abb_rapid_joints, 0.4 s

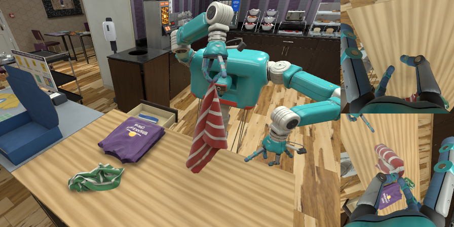R joints 121 13 -59 44 -93 98 -67, 520 70 1335, 38 14 -92, 57 -82 11, 1, tips 0 -5 122, 96 0 108, 0 9 122, -96 0 109. L joints 65 68 -62 102 -92 89 83, 462 324 1004, 0 0 -100, 81 59 0, 22, tips 0 18 123, 96 0 109, 0 -18 123, -97 0 108. Torso joints 508. Base. Camera 1112 249 1590, -71 -44 -55, -51 86 -2
T_ROB_R: MoveAbsJ [120.6,13.0,-58.6,44.1,-92.7,97.6,-67.0], vmax, fine, tool0;
T_ROB_R: g_MoveTo 0.6;
T_ROB_R: Set_thumb [0.0,-5.0,121.8];
T_ROB_R: Set_index [96.1,0.0,108.3];
T_ROB_R: Set_middle [0.0,9.0,122.2];
T_ROB_R: Set_ring [-96.2,0.0,108.6];
T_ROB_L: MoveAbsJ [65.4,67.6,-61.6,101.9,-92.0,88.8,83.3], vmax, fine, tool0;
T_ROB_L: g_MoveTo 22.2;
T_ROB_L: Set_thumb [0.0,17.8,123.3];
T_ROB_L: Set_index [96.1,0.0,108.7];
T_ROB_L: Set_middle [0.0,-17.7,122.7];
T_ROB_L: Set_ring [-96.7,0.0,108.2];
Set_torso [507.8];
Set_base [0.0,0.0,0.0];

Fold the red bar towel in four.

T_ROB_R: g_MoveTo 0.0;
T_ROB_R: Set_thumb [0.0,0.3,118.8];
T_ROB_R: Set_index [95.9,0.0,108.6];
T_ROB_R: Set_middle [0.0,0.1,117.7];
T_ROB_R: Set_ring [-96.3,0.0,108.9];
T_ROB_L: g_MoveTo 22.0;
T_ROB_L: Set_thumb [0.0,17.3,122.7];
T_ROB_L: Set_middle [0.0,-18.0,122.8];
T_ROB_L: Set_ring [-96.7,0.0,108.4];
